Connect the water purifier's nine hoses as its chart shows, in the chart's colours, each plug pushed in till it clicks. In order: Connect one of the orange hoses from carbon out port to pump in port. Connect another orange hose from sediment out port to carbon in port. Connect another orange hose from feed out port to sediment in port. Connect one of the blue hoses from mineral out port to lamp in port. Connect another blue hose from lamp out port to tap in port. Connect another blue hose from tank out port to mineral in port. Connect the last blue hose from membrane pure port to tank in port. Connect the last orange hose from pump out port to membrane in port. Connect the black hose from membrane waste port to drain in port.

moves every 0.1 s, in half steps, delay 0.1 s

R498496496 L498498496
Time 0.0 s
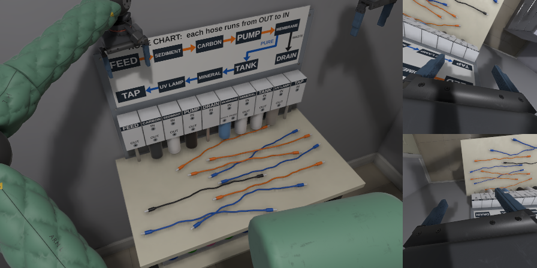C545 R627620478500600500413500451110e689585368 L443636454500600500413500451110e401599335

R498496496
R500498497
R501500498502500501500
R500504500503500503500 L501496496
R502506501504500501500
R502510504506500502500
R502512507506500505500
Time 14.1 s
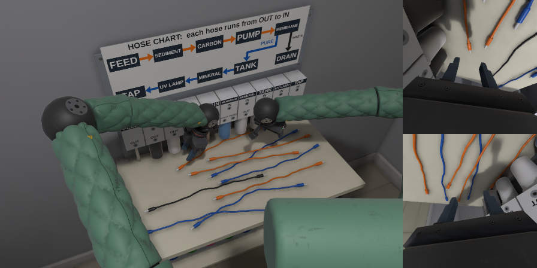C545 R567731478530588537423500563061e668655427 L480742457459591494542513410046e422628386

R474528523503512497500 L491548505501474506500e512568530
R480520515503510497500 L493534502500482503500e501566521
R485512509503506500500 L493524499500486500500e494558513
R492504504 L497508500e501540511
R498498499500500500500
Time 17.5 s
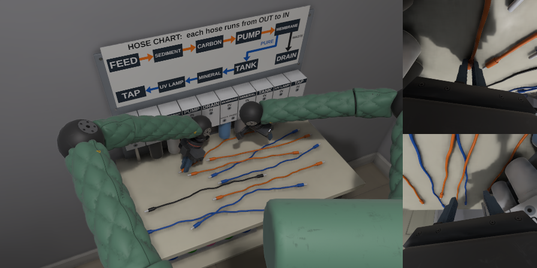C545 R562739483535587535429500570061e660658432 L477761455466590474560500420011e418647389

R490496497 L498454480
R485494496 L496442473500502500500
R480496496 L488432467500504500500e482466481
R471500497 L480428461500506500500e477458474
R463504498 L472424455500508500500e468456464
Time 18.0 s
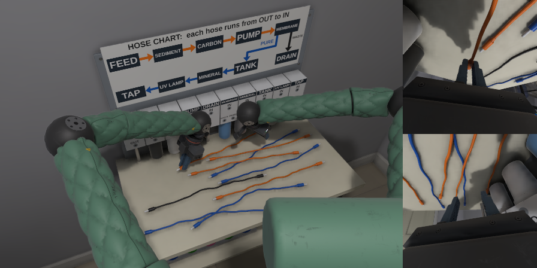C545 R558739483535587535429500570051e656658434 L475747448465591476558501419011e412636382

R454508499 L463424447500508500500e460458454
R447514498500498500500 L457426442500510500500
R444518499e438512522 L454432439498512499500
R444522499 L454444439498510499500
R442526499 L455454441500510500500
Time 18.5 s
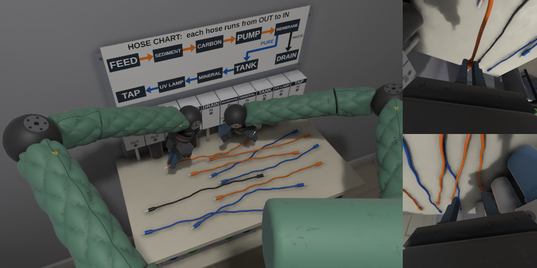C545 R545743484535587536428500570051e643660438 L464728434464591479550501414011e398623365

R447528498502498501500 L462466449500510500500
R454526499 L470478455500508500500
R464524499 L478486464500506500500e480496476
R476518498 L483490473
R488508498 L494492485499502502500
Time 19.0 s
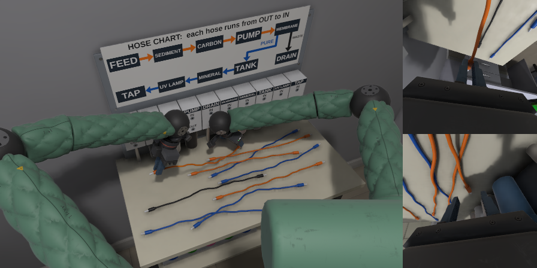C545 R532751484535587536428500569051e631665442 L455722422462591483543501410011e389619354

L499496494
hold
hold
hold
hold
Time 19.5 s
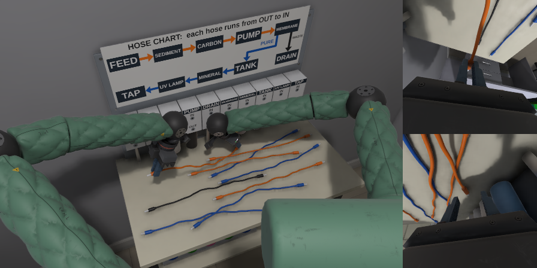C545 R531752484534587536428500569051e631665442 L454721421462591482543501410011e389619353

L503498497
R504496498 L504496498
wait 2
R501498498
hold
R504504498500496500476
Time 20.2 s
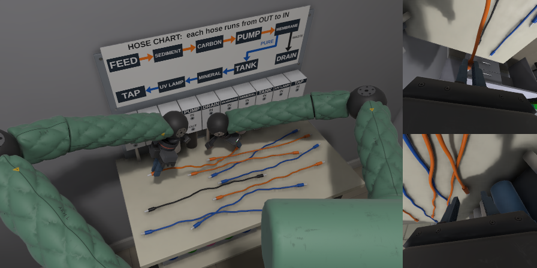C545 R531752484534587536428500569051e631665442 L455721421462591482543501410011e389619353

R511514499500490500500
R518520499500486500500
R518522499500486500500
R516524500498488499500
R508524499
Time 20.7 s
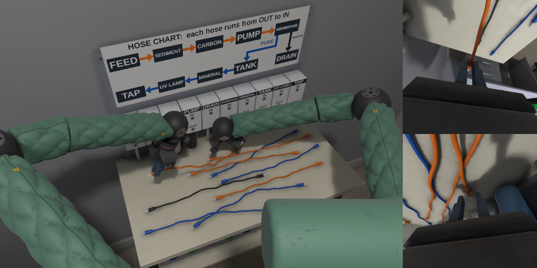C545 R535757484531587539420500561027e636667441 L455721421462591482543501410011e389619353

R501518498
R498510499
hold
R501500498
R501500498502500501474
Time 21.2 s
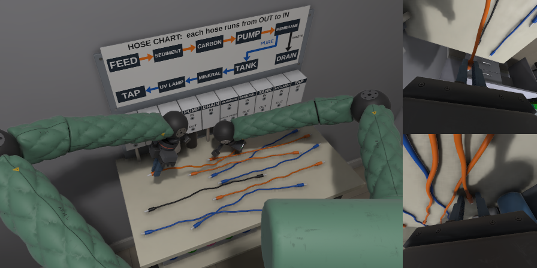C545 R535761484530587539420501560027e635669441 L455721421462591482543501410011e389619354

hold
hold
hold
hold
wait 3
R498484499500498500500 L501490498501504498500
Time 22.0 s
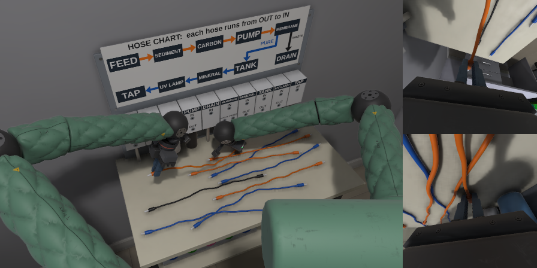C545 R535761484530587540420500560012e636669441 L455721421462591482543501410011e389619354

R497468497500494500500 L500482500500510500500
R493456497500490500500 L499484504500518500500
R487458494500486500500 L500492510500524500500
R481462492500482500500 L497498516500530500500
R475464490500480500500 L496502520500534500500
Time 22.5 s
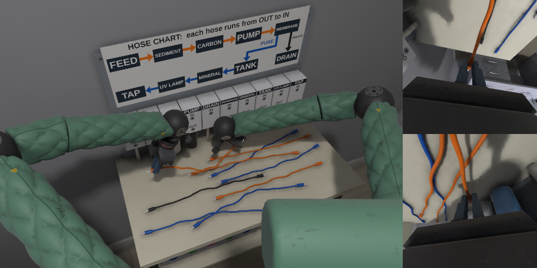C545 R532751483526587543414500551012e637664440 L454719423459591490525500403011e389619353

R472466487500480500500 L498506522500536500500e504508511
R470466486500480500500 L498506522502536501500e506508512
R470464486500478500500 L498504524502536501500e502508510
R469462485500478500500 L500502526500536500500
R465462482500478500500 L500502526500536500500
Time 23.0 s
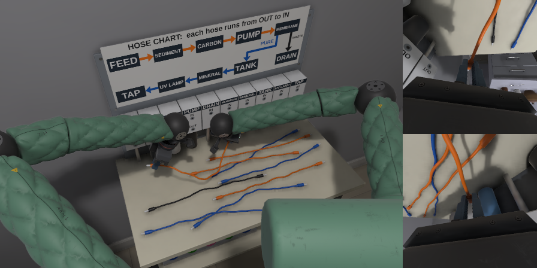C545 R524742480517587547405500533012e635658440 L453721430458591504491500400011e389619353

R465462482500478500500 L500504526501536498500
R465460482500478500500 L499504527501536498500
R465460482500478500500 L499504527502536501500
R467462481499480502500 L500502528502536501500
R467464481499480502500 L500504528500536500500e499512507
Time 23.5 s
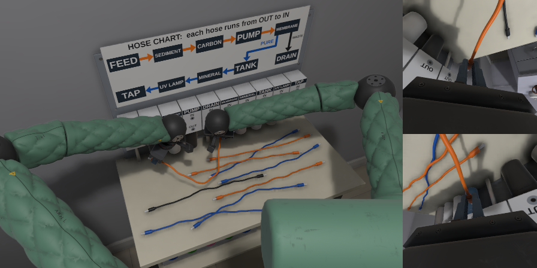C545 R514733475507587549401500513012e633653440 L453723438462591518458501409011e387622352

R465462482500478500500 L500504528500536500500
R465462482500478500500 L500504528502534501500
R466462485500478500500 L502504530503536500500
R466464488500478500500e480488502 L503504528501536498500
R464466491500478500500e480488502 L501504527500536500500
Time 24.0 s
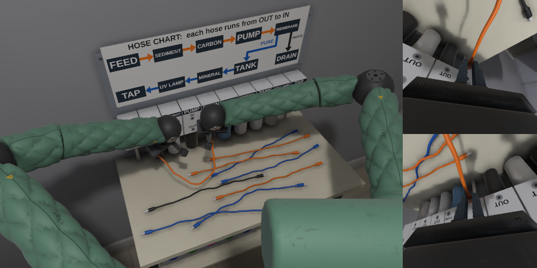C545 R504723472496587550400501492012e629648440 L453725447470590530430501429011e384624350

R464464494502478501500e480492502 L502504530500536500500
R464466497500478503500e480494502 L502504530500534500500
R466466498499480502500e477494502 L503502528502534501500
R467470499500482500500e479500504 L503502525502532501500
R474474500500484500500 L502502520500526500500
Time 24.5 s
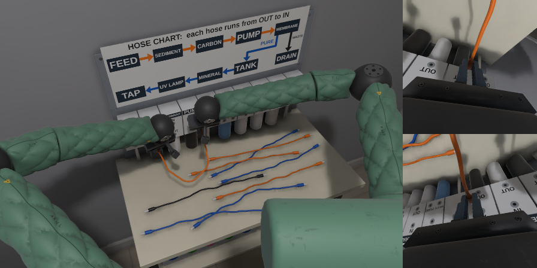C545 R494715471487587548404500472012e625643440 L453727455481590539410500456011e382627349

R480478499500488500500 L503500513500520500500
R487484500500492500500 L504500508500514500500
R496492499
hold
hold
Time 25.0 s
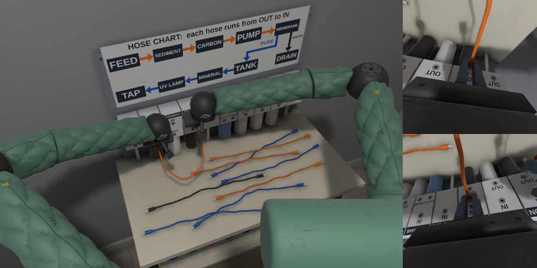C545 R490712471484587547406501466012e624643440 L453727457486590540406500466011e381629349

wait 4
R505494504503498503500 L501496506
R504492508506498505500 L499494514
R501494511 L499496517502500501500
R497496513502500501500 L499496514
R496496515 L497496513
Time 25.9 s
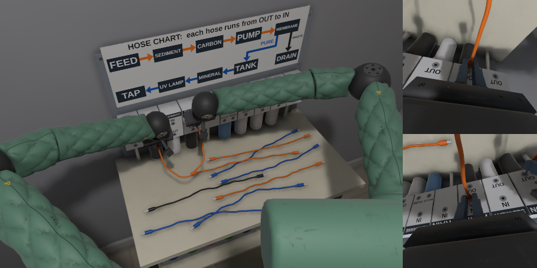C545 R490711474481585549406500465012e625643440 L452727460485590541406500466011e382629350

R497496513 L496496512e512502517
R498496512502500501500 L497496513e512504517
R497498513 L496498515503500503500
hold
R498498512504500501500
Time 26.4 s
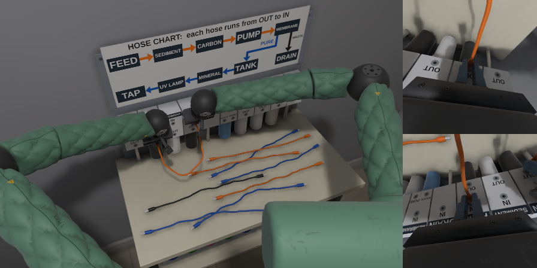C545 R489711475482586548406500465012e624644440 L451727462485590540406500465011e384629352

hold
hold
R500498513503500503500 L496498515
R496498520 L494498521504500501500
R494496523502500501500 L493498525503500500500
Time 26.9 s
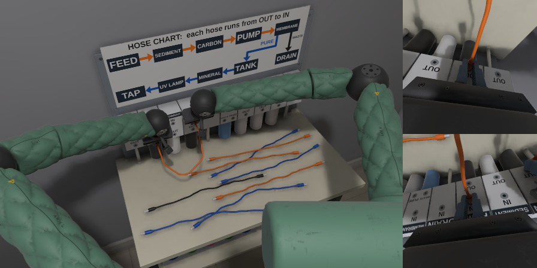C545 R489711476481585549406500465012e623644440 L451727463485590540406500466011e384629352

R493496528500502500500 L492498529501500498500
R493500528509500505500 L492500529510500503500
R492502529521500509500 L492502529521500506500
R493500528515500507500 L494500523515502504500
R493498525503500503500 L494498523504502501500
